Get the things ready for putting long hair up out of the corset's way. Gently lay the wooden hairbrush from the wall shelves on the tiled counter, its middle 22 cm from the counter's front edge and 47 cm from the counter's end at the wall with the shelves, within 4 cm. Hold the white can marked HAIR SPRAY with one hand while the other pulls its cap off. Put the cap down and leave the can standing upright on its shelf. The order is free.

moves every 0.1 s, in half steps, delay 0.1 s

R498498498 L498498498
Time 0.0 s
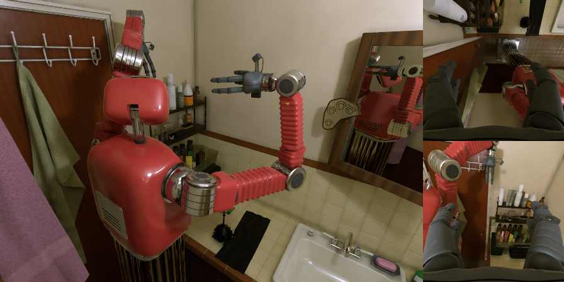C522 R513523453421507562561489579126t518426647i518574647m482574647r482426647e570599416 L413525522500600500580500441126t518574647i518426647m482426647r482574647e424507451

L503494508504500500500t500496500i500504500m500504500r500496500
L510490525512498499500t500493500i500508500m500508500r500492500
L520484548520498498500t500490500i500510500m500510500r500490500
L531480567530496496500t500490500i500510500m500510500r500490500
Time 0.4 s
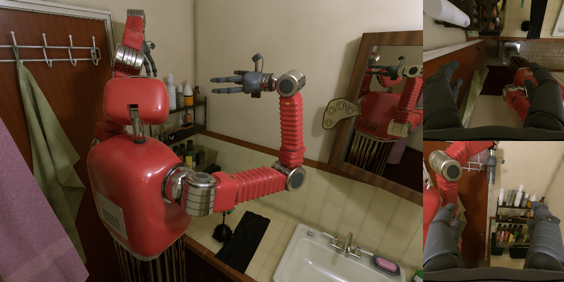C522 R513523453421507562561489579126t518426647i518574647m482574647r482426647e570599416 L414524525500600505581503441120t518569647i518432647m482432647r482568647e424507452

L536478579534496497500t500491500i500510500m500510500r500490500
L537476585538496497500t500493500i500510500m500510500r500490500
L539476585538496497500t500495500i500504500m500504500r500496500
L539474585538494497500t500495500i500504500m500504500r500496500
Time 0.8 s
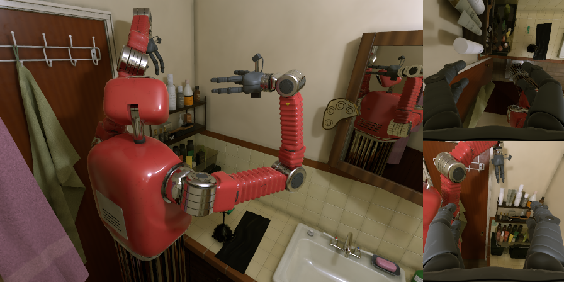C522 R513523453422507562561489579126t518426647i518574647m482574647r482426647e570599416 L422520543502596529583515446097t518557647i518444647m482444647r482556647e426509457

L539474585540494497500t500500501i500508501m500508501r500492501
L539474587541496495500t500488501i500526499m500526499r500474499
L537476587541496495500t500501500i500500499m500500499r500500499e517510513
L537476589540496497500t500500499i500494499m500494499r500506499e519512516
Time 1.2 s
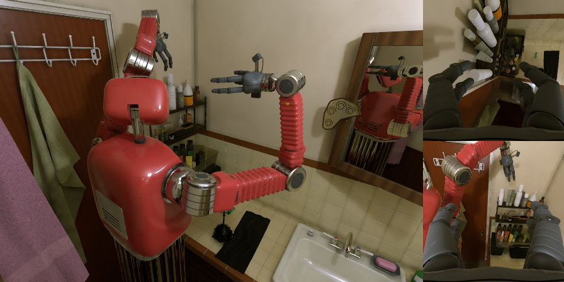C522 R513523453422507562561489579126t518426647i518574647m482574647r482426647e570599416 L430515561503585553585526454075t518550648i518459647m482459647r482541647e430511462

L537476585540496497500e523516518
L541476587540496497500i500494500m500494500r500506500e526518522
L541476587540496497500e526520526
L539476589540494497500
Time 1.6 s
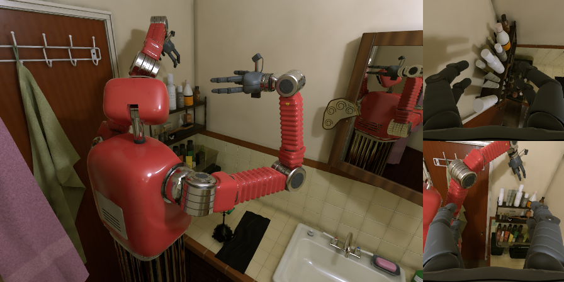C522 R513523453422507562561489579126t518426647i518574647m482574647r482426647e570599416 L437511578502570572587535464089t518553647i518448647m482448647r482552647e434514467

L537476587541494495500
L539476589541496495500
L539476589540496497500
L539478591542496497500
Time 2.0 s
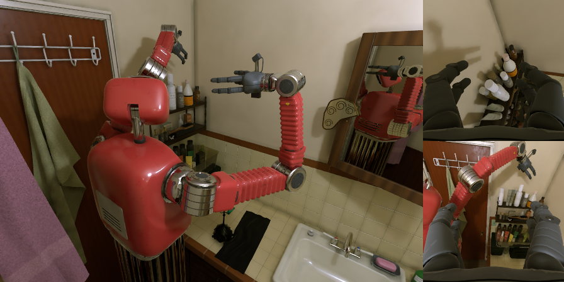C522 R513523453422507562561489579126t518426647i518574647m482574647r482426647e570599416 L447505599501545589589541479090t518553647i518447647m482447647r482553647e439519475

L539478591542496497500
L537476589540496497500
L535476585538496497500
L532478581536496497500
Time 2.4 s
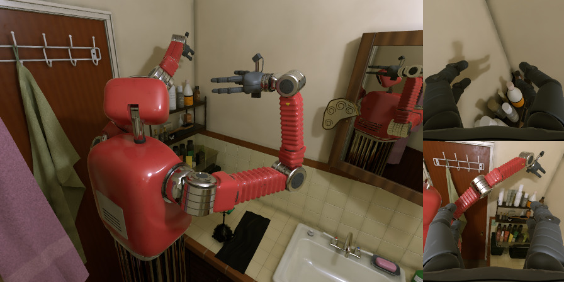C522 R514523453422507562561489579126t518426647i518574647m482574647r482426647e570599416 L454501616498522598590543492090t518553647i518447647m482447647r482553647e442528488

L525482564528496496500
L519488544520498498500
L508492521512500499500
L502494504506500500500
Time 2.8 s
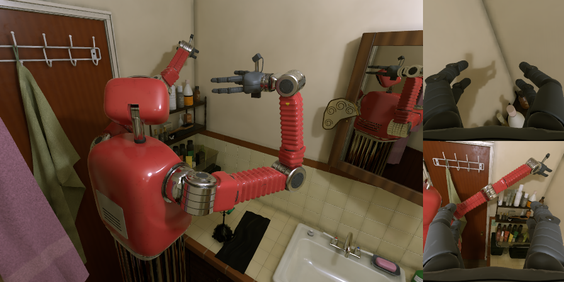C522 R513523454422507562561489579126t518426647i518574647m482574647r482426647e570599416 L460498630496502600591541503090t518553647i518447647m482447647r482553647e436539506

hold
hold
hold
hold
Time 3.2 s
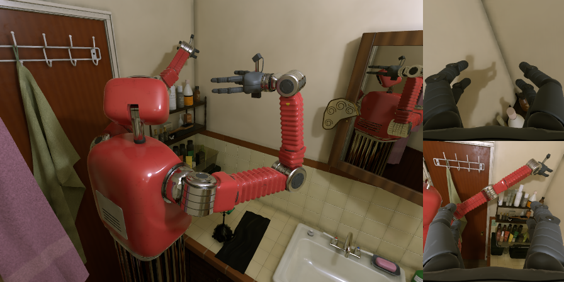C522 R513523453421507562561489579126t518426647i518574647m482574647r482426647e570599416 L460497630496500600591542504090t518553647i518447647m482447647r482553647e435540508

hold
L496494498
hold
hold
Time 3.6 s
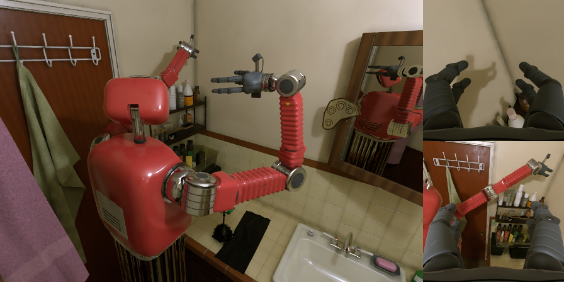C522 R514523453421507562561489579126t518426647i518574647m482574647r482426647e570599416 L460497630496500600591541504090t518553647i518447647m482447647r482553647e434541508

hold
hold
hold
L498492496502500500500
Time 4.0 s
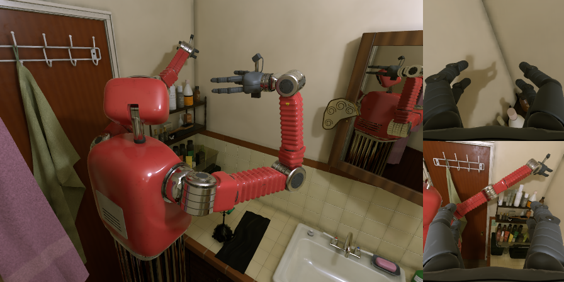C522 R513523454421507562561489579126t518426647i518574647m482574647r482426647e570599416 L460497631496500600591541504090t518553647i518447647m482447647r482553647e434541509

L498484498508500499500
L500472498516500497500
L504460496522500498500
L511450493528500498500
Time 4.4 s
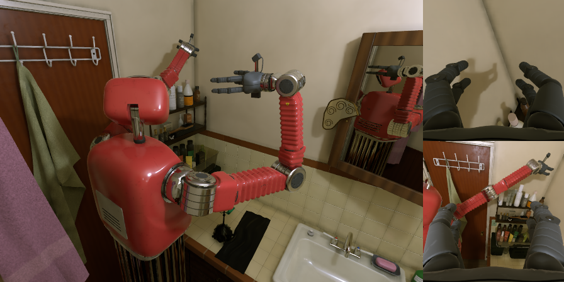C522 R513523453421507562561489579126t518426647i518574647m482574647r482426647e570599416 L460494631496495600591540506090t518553647i518447647m482447647r482553647e435541508

L519442489534504499500
L529438486538510499500
L544438479540516501500
L562444471540524505500
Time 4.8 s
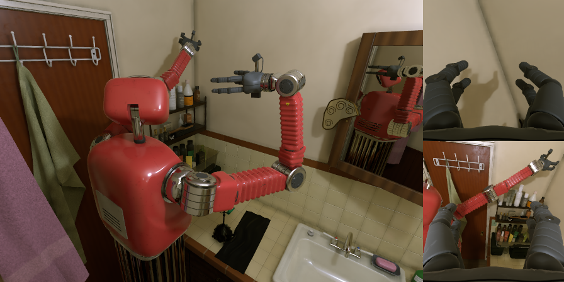C522 R513523453421507562561489579126t518426647i518574647m482574647r482426647e570599416 L465481628500470595592537512090t518553647i518447647m482447647r482553647e434543510

L579452464537530511500
L591466461531536514500
L595484461523538518500
L597504463515540519500e512510499
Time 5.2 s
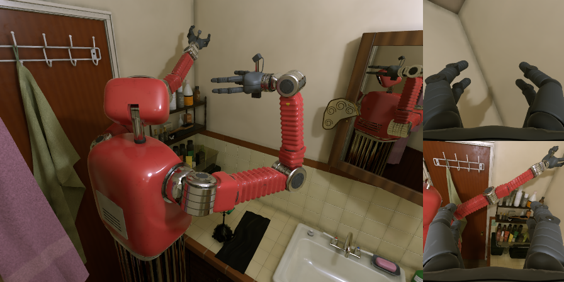C522 R514523453421507562561489579126t518426647i518574647m482574647r482426647e570599416 L480473622519451585591541503090t518553647i518447647m482447647r482553647e437545510

L597520465506538523500e510512501
L603542468498540528500e510514503
L607560470490540531500e512516501
L584562477486532527500
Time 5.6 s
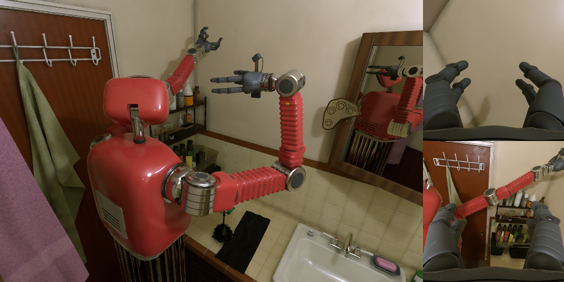C522 R513523453421507562561489579126t518426647i518574647m482574647r482426647e570599416 L500476616546451574583554484090t518553647i518447647m482447647r482553647e440547509

L556550482486522521500
L541546485486516519500
L527534490489510515500
L517524493491506509500
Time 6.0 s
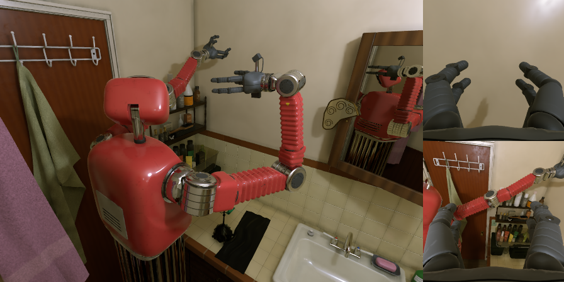C522 R513523453421507562561489579126t518426647i518574647m482574647r482426647e570599416 L516490612567469568567565464090t518553647i518447647m482447647r482553647e442549509

L506510496494504506500
L502502496498502502500
hold
L498496496
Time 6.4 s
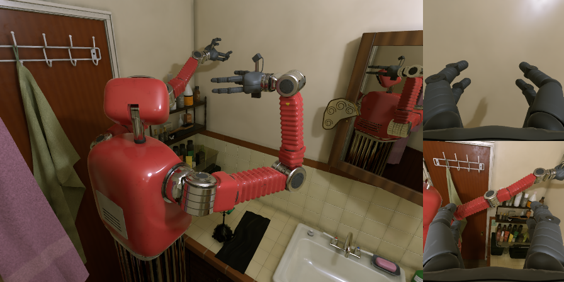C522 R513523454421507562561489579126t518426647i518574647m482574647r482426647e570599416 L517493611569473567564565460090t518553647i518447647m482447647r482553647e441549509

hold
hold
hold
Le500508504
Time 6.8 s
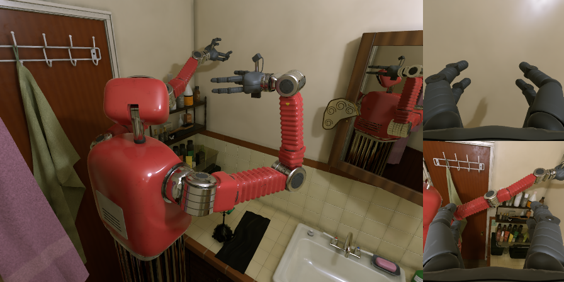C522 R513523453421507562561489579126t518426647i518574647m482574647r482426647e570599416 L517493611569473567564565460090t518553647i518447647m482447647r482553647e442549509

hold
hold
Le498508506
hold
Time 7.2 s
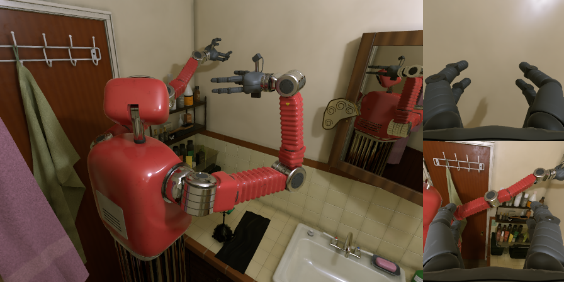C522 R513523453421507562561489579126t518426647i518574647m482574647r482426647e570599416 L517493611569473567564565460090t518553647i518447647m482447647r482553647e442550510

hold
Le498506506
hold
hold
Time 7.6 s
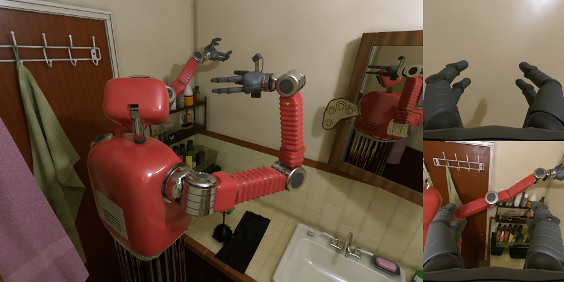C522 R513523453421507562561489579126t518426647i518574647m482574647r482426647e570599416 L517493611569473567564565460090t518553647i518447647m482447647r482553647e441551511

Le495506508
hold
hold
Le496506506
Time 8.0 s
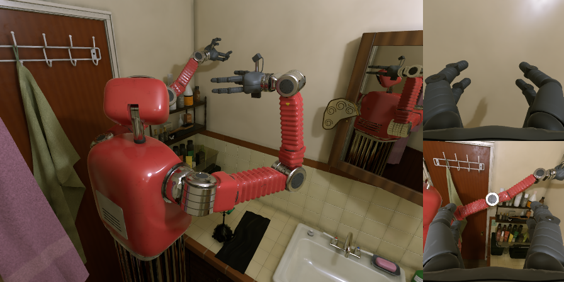C522 R513523453421507562561489579126t518426647i518574647m482574647r482426647e570599416 L517493611569473567564565460090t518553647i518447647m482447647r482553647e441552512

hold
hold
Le494502506
L496496496
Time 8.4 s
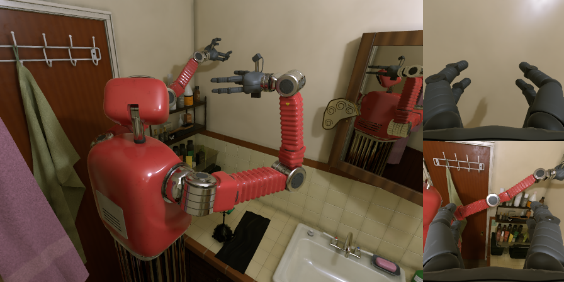C522 R513523453421507562561489579126t518426647i518574647m482574647r482426647e570599416 L517493611569473567564565460090t518553647i518447647m482447647r482553647e440553513

L489502491498498498500e510552523
L486504479496496496500e518582527
L488508471496496496500
L485506465497494492500
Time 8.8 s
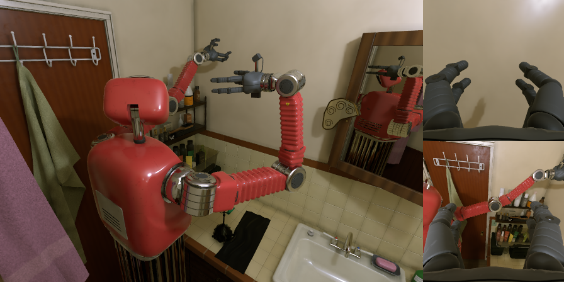C522 R513523454421507562561489579126t518426647i518574647m482574647r482426647e570599416 L516494609568474569566564460090t518553647i518447647m482447647r482553647e441562516

L474510454493490489500e521582510
L466512445491488487500
L461514437489486485500
L454520424487484481500
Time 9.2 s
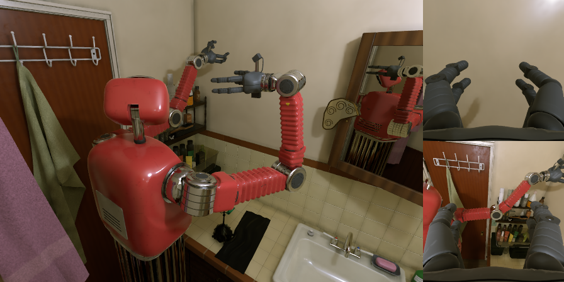C522 R513523453421507561561489579126t518426647i518574647m482574647r482426647e570599416 L510497600561473574573557461090t518553647i518447647m482447647r482553647e445578518

L447526412486482479500
L441528405484480477500
L439526407482478477500
L439526409482478477500e535546461
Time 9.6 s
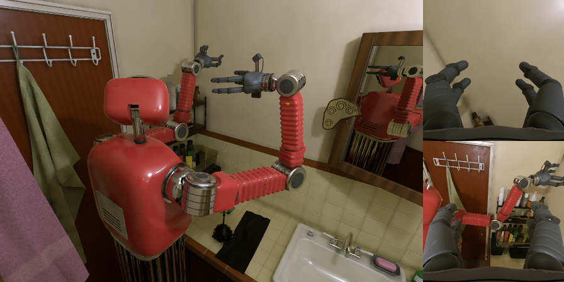C522 R514523453421507561561489579126t518426647i518574647m482574647r482426647e570599416 L500503583547473584585541466090t518553647i518447647m482447647r482553647e454594513

L441528409482478477500e518540475
L439530411482476477500e500530494
L436532417482476477500e503522492
L430536422482476477500e498516498
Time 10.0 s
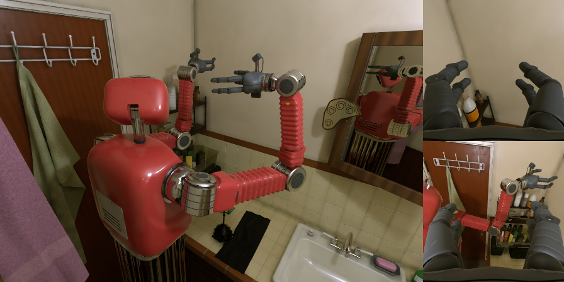C522 R513523453421507561561489579126t518426647i518574647m482574647r482426647e570599416 L487510565529477593594522476090t518553647i518447647m482447647r482553647e458603507

L427540430480478476500e500514496
L424542440482476477500e502514494
L422546450481476480500
L419552462485474489500
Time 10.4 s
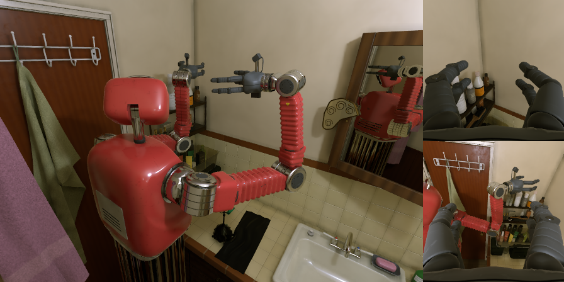C522 R513523453421507561561489579126t518426647i518574647m482574647r482426647e570599416 L472519551511485598599503489090t518553647i518447647m482447647r482553647e458607506

L414554469486472495500e501528488
L409560481486472499500e494534494
L410560491486474499500e484534505
L412562501488474499500e482540501
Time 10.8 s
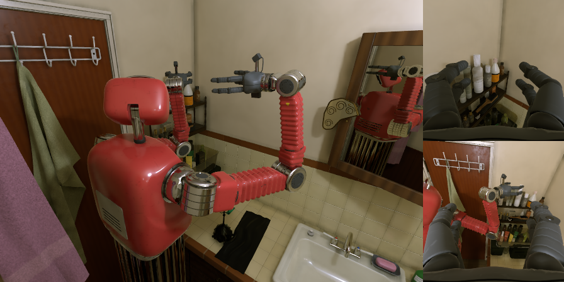C522 R513523453421507562561489579126t518426647i518574647m482574647r482426647e570599416 L454532546493495600600499507090t518553647i518447647m482447647r482553647e458613504

L411560507488474499500e491546487
L413562511488476499500
L413562511488476497500
L413560513490476497500e483548489
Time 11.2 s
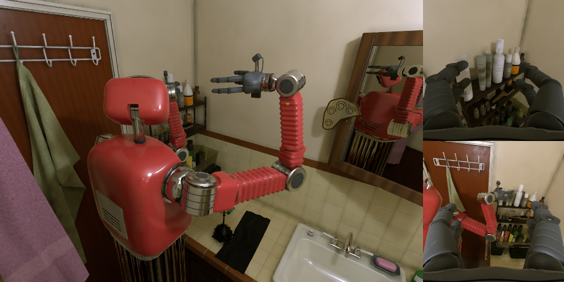C522 R514523453421507562561489579126t518426647i518574647m482574647r482426647e570599416 L436545547477503597597499523090t518553647i518447647m482447647r482553647e455623503

L413562513490476497500e485548483
L421558512490478499500
L435546509492480499500
L449534506494486500500
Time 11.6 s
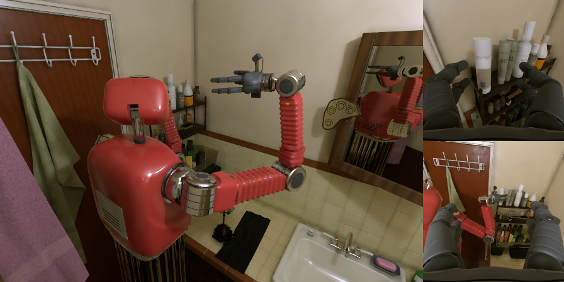C522 R513523453421507562561489579126t518426647i518574647m482574647r482426647e570599416 L419558550462509592592499538090t518553647i518447647m482447647r482553647e450632502

L470520504496492500500
L486506501498496500500
hold
hold
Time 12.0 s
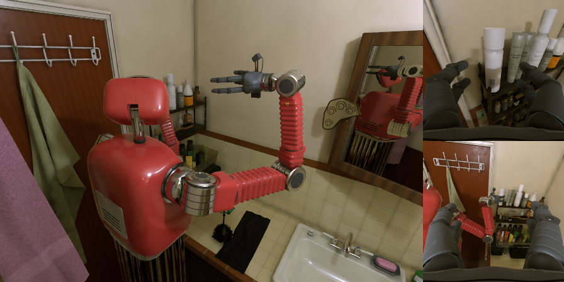C522 R513523453421507562561489579126t518426647i518574647m482574647r482426647e570599416 L413562551457512590590500543090t518553647i518447647m482447647r482553647e447636502

hold
L498498498
hold
L500498494
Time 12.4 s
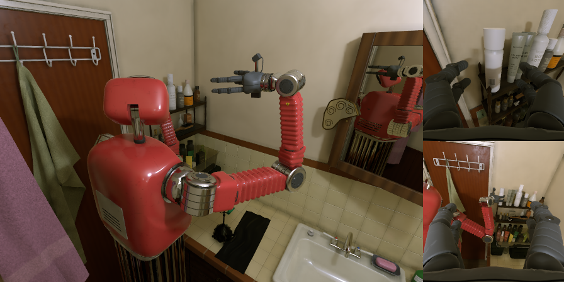C522 R513523453421507562561489579126t518426647i518574647m482574647r482426647e570599416 L413562551457512590590500543090t518553647i518447647m482447647r482553647e447636502

hold
hold
hold
L491500513t500496500i500502500m500502500r500498500
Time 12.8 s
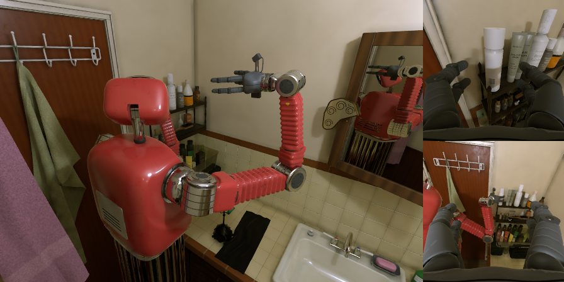C522 R513523453421507562561489579126t518426647i518574647m482574647r482426647e570599416 L413562550457512590590500543090t518553647i518447647m482447647r482553647e447636502

L484502529t500494500i500504500m500504500r500496500
L477504540i500504500m500504500r500496500
L476504544i500505500m500505500r500495500
L476504544i500505500m500505500r500495500e475506516
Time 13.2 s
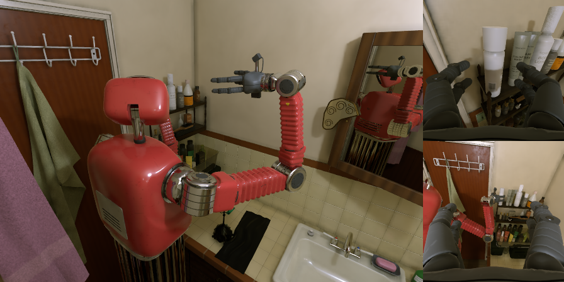C522 R513523453421507562561489579126t518426647i518574647m482574647r482426647e570599416 L410563557457512590590500543081t518548647i518450647m482450647r482550647e445637503

L477502542t500499500i500505500m500505500r500495500e475506516
L479502536t500498500i500505500m500505500r500495500e479504512
L484502527t500497500i500505500m500505500r500495500e485504509
L491500513t500497500i500505500m500505500r500495500e492502505
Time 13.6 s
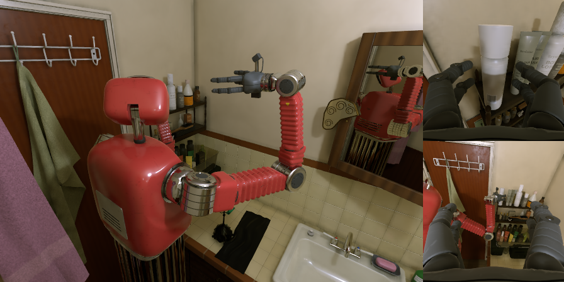C522 R513523453421507562561489579126t518426647i518574647m482574647r482426647e570599416 L406564565457512589590500543075t518547647i518455647m482455647r482545647e440638506

Lt500497500i500505500m500505500r500495500e498500500
Lt500496500i500505500m500505500r500495500
Lt500495500i500505500m500505500r500495500
Lt500495500i500505500m500505500r500495500
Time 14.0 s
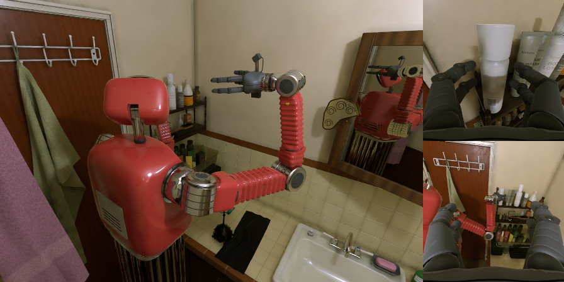C522 R513523453421507562561489579126t518426647i518574647m482574647r482426647e570599416 L405564567457512590590500543066t518543647i518461647m482461647r482539647e439638507

Lt500495500i500505500m500505500r500495500
Lt500495500i500505500m500505500r500495500
Lt500495500i500505500m500505500r500495500
Lt500495500i500505500m500505500r500495500
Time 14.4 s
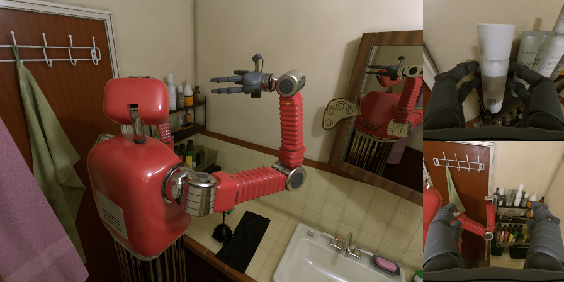C522 R513523453421507562561489579126t518426647i518574647m482574647r482426647e570599416 L405564567457512590590500543052t518536647i518467647m482467647r482533647e439638507

Lt500495500i500505500m500505500r500495500
Lt500495500i500501500m500505500r500500499
Lt500499499i500502499m500502499r500498499
Lt500487496i500520494m500519494r500480494
Lt500475491i500537485m500536485r500463486
Lt500466486i500546476m500546476r500453476
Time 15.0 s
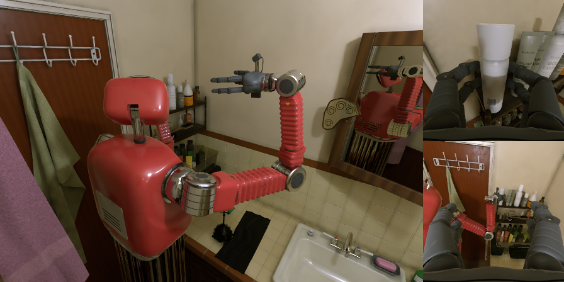C522 R513523453421507562561489579126t518426647i518574647m482574647r482426647e570599416 L405564567457512590590500543043t518531646i518471646m482472646r482530646e439638507

Li500545477m500545477r500454477
R498498498t500502500i500499500m500499500r500501500 L500496498
R500506502498502498500t500505500i500495500m500495500r500505500 L508488501t500468487
R501518508496504498500t500508500i500492500m500492500r500508500 L520480502r500455478
R503532512492506497500t500510500i500490500m500490500r500510500 L534478505
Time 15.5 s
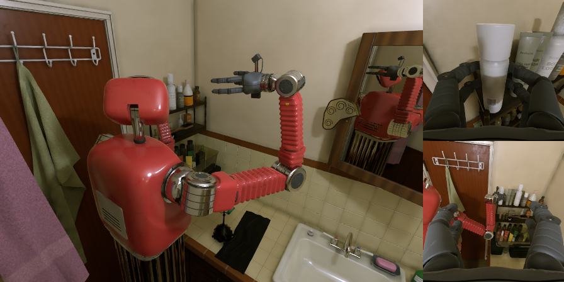C522 R513523454422508562561489578126t518428647i518572647m482572647r482428647e570600416 L406564567457512590590500543042t518529646i518472646m482472646r482529646e440637507

R507542515490508497500t500510500i500490500m500490500r500510500 L550482508
R507550519488512495500t500508500i500489500m500489500r500511500 L563486509
R506558525487512493500t500506500i500489500m500489500r500511500 L575490512e521492488
R506562525487512493500t500505500i500496500m500496500r500504500 L582494508e521496486
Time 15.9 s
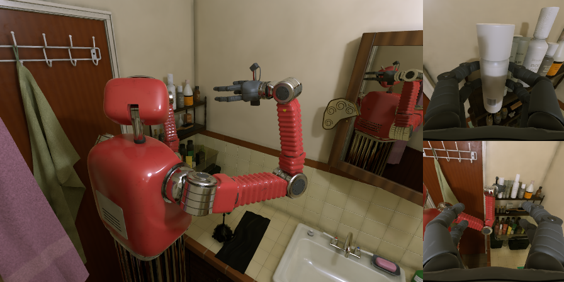C522 R515532458426513566565492575102t518441647i518559647m482559647r482441647e571604413 L416561569457512589590500543042t518529646i518472646m482472646r482529646e444634506

R506562527487512493500t500505500i500496500m500496500r500504500 L582502504502502500500e522500480
R506564527485514493500t500501500i500496500m500496500r500504500 L581514494504510504500e514520469
R506562525485514493500t500509501i500478499m500478499r500522499 L576526480505518510500e501542462
R506562523487514493500t500499500i500499500m500499500r500501500 L567542465507524517500
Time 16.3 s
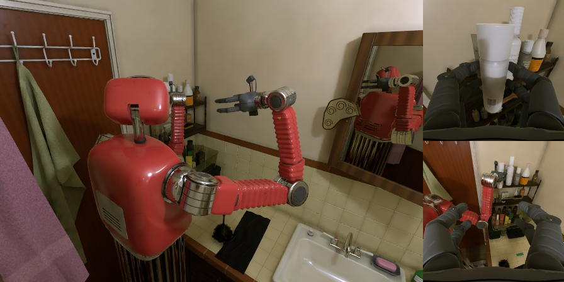C522 R517548464434525571572497569089t518446647i518551647m482551647r482449647e571611409 L435562570460510591592502540042t518529646i518472646m482473646r482529646e448635502

R504562524487512493500t500501499i500503499m500503499r500497499 L562554453510528521500
R506564527485514493500t500501499i500508500m500508500r500492500 L560564447510532523500
R506562527485514493500t500502500i500504500m500504500r500496500 L561564445510532523500e446586442
R506562527487512493500t500501500i500502500m500502500r500498500 L561566445510532521500e436578445
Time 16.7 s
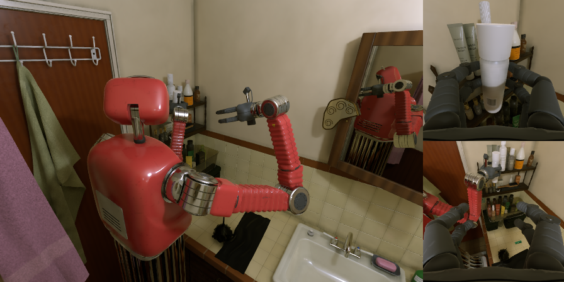C522 R518560469441534573578500563084t518449647i518549647m482549647r482451647e571616404 L447572562476500597596512524042t518529646i518472646m482473646r482529646e443650490

R506562527486512495500 L558566446510530521500e430572446
R506560525484514495500 L558564446510530521500e426562448
R506562525485514493500 L558566446510532523500e419556454
R506562527487514493500 L558568446510532523500e417548457
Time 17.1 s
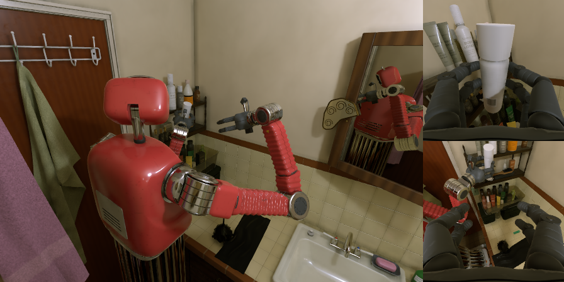C522 R520575476450546574584503554085t518450647i518551647m482551647r482449647e571620401 L462588550502490600596528501042t518529646i518472646m482473646r482529646e430665479

R504564528487512493500 L558568446508532523500e419540464
R504562528485512493500 L558566446507534519500e424530470
R504560528485514493500 L558564448501534514500e434522477
R500558528487514493500 L558564450495536512500e439516481
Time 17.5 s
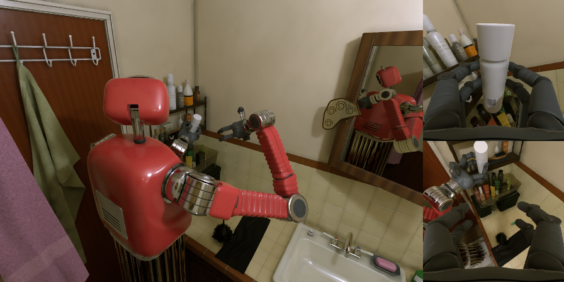C522 R522589482459555573588504547085t518450647i518551647m482551647r482449647e570623400 L475602539526487596589541481042t518529646i518472646m482473646r482529646e413674471

R496552528488512495500 L556562450491538509500e447510486
R494544524 L554560450489538507500e448508492
R494538522496502498500 L554562452489538507500e452506498
R494536522 L556562452489538507500e454502504
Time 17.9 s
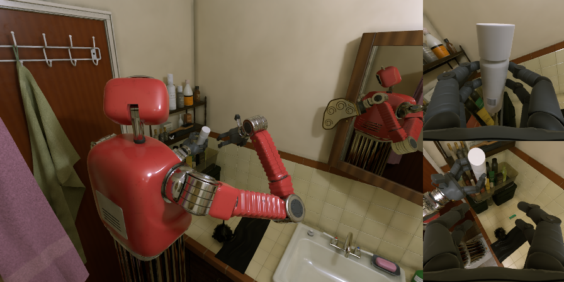C522 R522600488466561571591504540085t518450647i518551647m482551647r482449647e569626401 L488616529550495586578545457042t518529646i518472646m482473646r482529646e402676468

R492536521 L556564452489538507500e455500511
R490536523 L554562450491538507500e458496519
R488534523 L554564452491538507500e464494523
R488532521 L552560456489536507500e470492528
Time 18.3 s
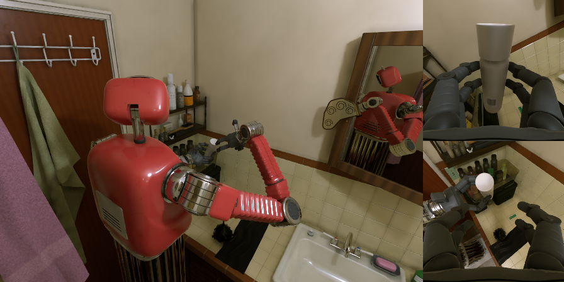C522 R520608493466562571591504540085t518450647i518551647m482551647r482449647e566630402 L500630518572504570561545435042t518529646i518472646m482473646r482529646e394677469

R488526519 L545550463491532507500e480490530
R491520513 L532536470494524506500e486490527
R493512508 L520522481496516504500
R496502504 L509506491
